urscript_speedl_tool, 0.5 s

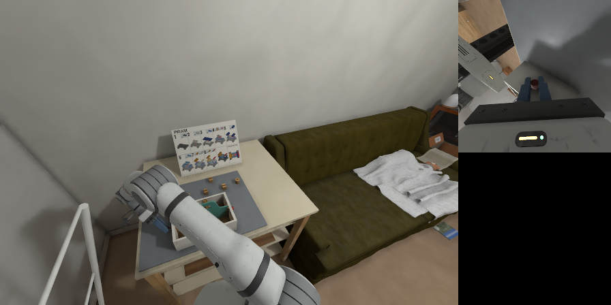R -282 719 365, 69 64 -35, -25 66 70, 15. Base. Camera 782, 0 62 79, 100 0 0

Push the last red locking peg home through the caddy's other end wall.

speedl(in_tool([-0.026, 0.000, 0.016, 0.00, 0.00, 0.00]), a=5)
rq_move(255)
set_base([0.000, 0.000, 0.000])
